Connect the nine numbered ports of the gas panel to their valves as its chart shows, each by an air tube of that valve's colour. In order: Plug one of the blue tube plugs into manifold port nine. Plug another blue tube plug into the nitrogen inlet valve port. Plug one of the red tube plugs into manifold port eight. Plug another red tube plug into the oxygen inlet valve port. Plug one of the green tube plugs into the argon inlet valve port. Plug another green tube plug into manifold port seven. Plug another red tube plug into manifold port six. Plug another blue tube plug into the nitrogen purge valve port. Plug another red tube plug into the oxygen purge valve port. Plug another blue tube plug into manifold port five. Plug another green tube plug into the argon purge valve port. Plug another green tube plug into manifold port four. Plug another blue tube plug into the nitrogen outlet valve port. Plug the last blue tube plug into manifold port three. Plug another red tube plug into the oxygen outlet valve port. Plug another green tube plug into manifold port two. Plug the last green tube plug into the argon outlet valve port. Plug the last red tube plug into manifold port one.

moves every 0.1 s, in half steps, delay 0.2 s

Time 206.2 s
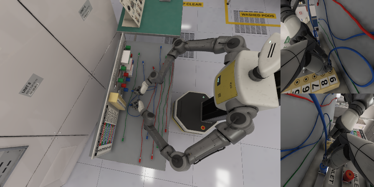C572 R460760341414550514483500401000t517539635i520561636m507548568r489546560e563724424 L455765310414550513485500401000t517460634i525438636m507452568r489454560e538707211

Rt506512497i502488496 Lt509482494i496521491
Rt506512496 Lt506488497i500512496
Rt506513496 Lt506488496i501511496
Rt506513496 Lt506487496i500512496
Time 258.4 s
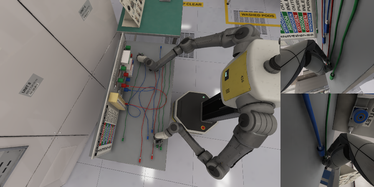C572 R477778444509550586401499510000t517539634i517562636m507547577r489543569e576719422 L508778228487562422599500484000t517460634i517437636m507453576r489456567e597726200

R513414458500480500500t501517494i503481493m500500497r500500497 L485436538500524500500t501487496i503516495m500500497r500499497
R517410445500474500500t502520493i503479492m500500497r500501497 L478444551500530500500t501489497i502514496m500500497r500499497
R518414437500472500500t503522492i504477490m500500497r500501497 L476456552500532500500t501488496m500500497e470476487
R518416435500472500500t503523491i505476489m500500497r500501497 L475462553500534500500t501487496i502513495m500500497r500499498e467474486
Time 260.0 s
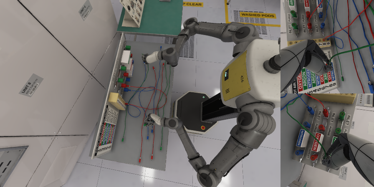C572 R486713396449549571419500442001t516538634i517561636m507549568r489547560e579697447 L487747268434562457554500416000t517461635i517438636m507451567r489453560e575708193

R484474406497462499500t503523491 L466492562502534499500t503476491e449474515
R479488406498462501500t503523491 L465498565502534499500t503476491e447476520
R474496405498462501500t503523491 L464502566502534499500t503476491e447480525
R471502404500462500500t503523491 L463502569503536501500t503476491e446480530
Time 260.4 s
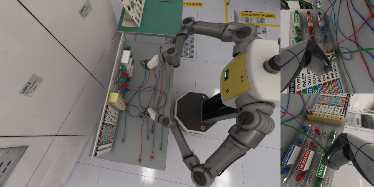C572 R482704374431550553439500420001t516538634i517561636m507549568r489547560e572693444 L478744284425562477528499404000t517461634i517438636m507451567r489453560e565703195

R469504403500462500500t503523491 L462502567503536501500t503476491
R467506404497462499500t503523491 L457506566502534499500t503476491
R462508411497462499500t503523491 L451508564502532499500t503476491
R446512441498468501500t503523491 L442510551500526500500t503476491
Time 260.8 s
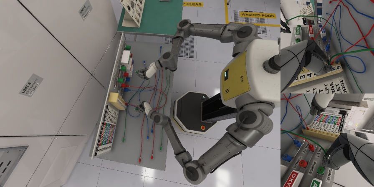C572 R475704353420549533463501407001t516538634i517561636m507549568r489547560e564691437 L470745299421561497503500400000t517461635i517438636m507451567r489453560e554698201

R435514470498478501500t503523491 L436512533500520500500t503476491
R441512492498486501500t503523491 L445510520502512499500t503476491
R456508504500492500500t503523491 L459506509502506499500t503476491
R479506507t503523491 L481502504t503476491
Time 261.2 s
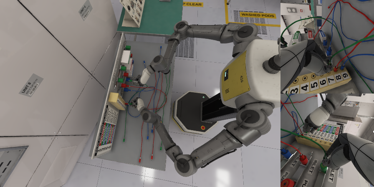C572 R463707341415550516481500402001t516538634i517561636m507549568r489547560e558688430 L457748309422561511486500401000t517461635i517438636m507451567r489453560e542692210

Rt502520493i504480492 L496498500t503479492i504521491
Rt501513496i502486495r500500499 Lt502486496i503514495
R501498502498500501500t501511497i501489496 Lt502488496i502512496
R501498502i500488496
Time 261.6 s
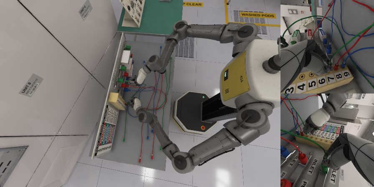C572 R459708341415550515484501401001t516538634i518561636m507549568r489547560e556686429 L453749310422562513484501401000t517461634i517438636m507451567r489453560e539691214

Lt502487496
Rt502512496 Lt502487496
L504498503
R503498501
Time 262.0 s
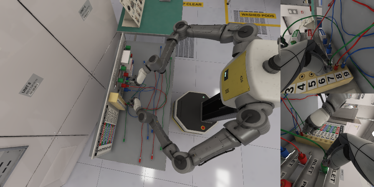C572 R459708341414550514484500401002t516537634i517561636m507549568r489547560e556687429 L453749310422562513484501401001t516462635i517438636m507451567r489453560e538691214

hold
L503498501
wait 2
R498498501 L501496502498502501500
R494498501500498500500 L497494504
R490498503 L493494504
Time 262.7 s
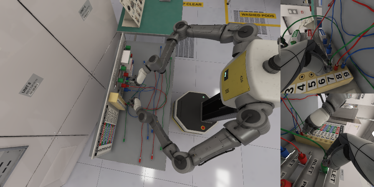C572 R459708341414550514484500401002t516537634i517561636m507549568r489547560e556687429 L453749310422562513484501401001t516462635i517438636m507451567r489453560e539691214

R490498503 L490498503498500501500
R492498502 L490498503
R492498502 L493498504
R495498503 L495498503
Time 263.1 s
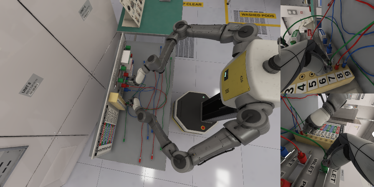C572 R457708342414550514484500401002t516537634i517561636m507549568r489547560e555686429 L452749310422562513484500401001t516462635i517438636m507451567r489453560e537689215

R495498503 L494498501
R492498507t502514496i502485495r500500501 L492500502t503486496i502514495
R491500508t502516495i503483494 L491502500t503484495i503516494
Rt502518494i503481493 L491500500t503481494i503518493
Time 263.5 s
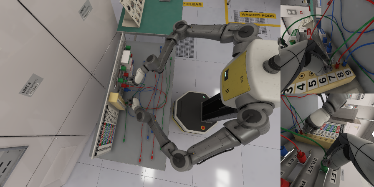C572 R455708342414550513484500401001t516538634i517561636m507549568r489547560e555685428 L450749311422561513484499401001t516462635i517438636m507451567r489453560e536689216

Rt503520493i504479491 Lt503479493i503520492
Rt503522492i504477490 Lt504477492i503522491
Rt503523491i504476489 Lt504475490i504524489
Rt503523491 Lt504476490i502525489
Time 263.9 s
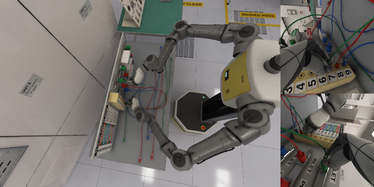C572 R455708342414550513485500401001t516538634i517561636m507549568r489547560e555685428 L449749311422562513483499401000t517461635i518438636m507451567r489453560e536688217

Rt503523491 L497500502500500500500t504476491
R495500503 Lt504476491
L496498500
Rt505529488i503470485
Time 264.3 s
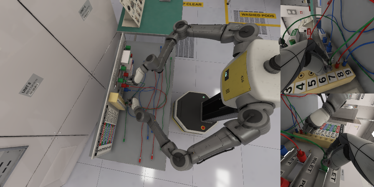C572 R454708342414550513485500401000t517539634i521561636m507549568r489547560e555685428 L449749311422562513483499401000t517461634i519438636m507451567r489453560e535688217

R497500504t506533485i504466482
Rt506534484i505465481
R497498504t506534484i507466482
Rt506534484
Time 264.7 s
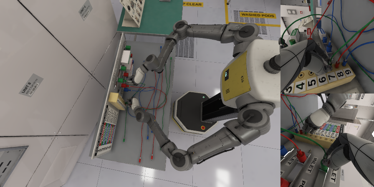C572 R454708342414550513485500401000t517538634i518561636m507549568r489547560e555685428 L449749310422562513483500401000t517461634i520438636m507451567r489453560e535688217

R496496505
hold
hold
R497500506 L495498503t506476491
